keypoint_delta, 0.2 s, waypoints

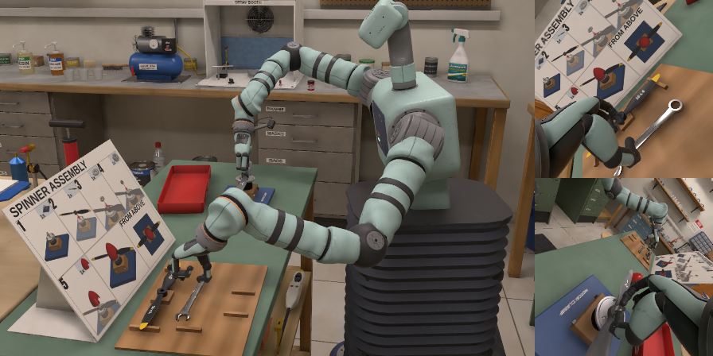R -74 597 1563, -1 100 1, -18 1 -98, 4, tips 15 26 90, 17 49 92, 5 38 53. L -167 636 1034, -1 100 0, 98 1 -19, 14, tips 14 -20 91, 14 -58 91, 5 -37 62. Base. Camera 683, 0 36 93, 100 1 0

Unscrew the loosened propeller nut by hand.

R500501501486500489518499504t500507497i500491494m500500500 L499500500506501499497501500t500500500i501499501m500500500 B500500500
